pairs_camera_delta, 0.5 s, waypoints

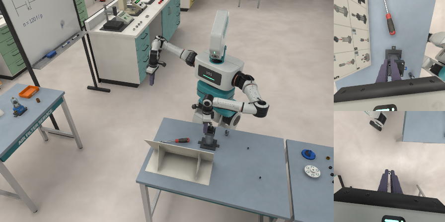R -119 -218 1918, -10 72 69, -38 62 -69, 9. L 258 131 1649, 3 75 66, 10 -66 75, 10. Base. Camera 1348, -3 -76 -65

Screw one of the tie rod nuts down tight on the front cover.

R: position x=+0 y=+0 z=+0 grip=-9 | L: position x=+1 y=+1 z=-1 rotation rx=-0.5 ry=-6.1 rz=-4.9 grip=+15 | base forward=+0 left=+0 turn_left=+0.0
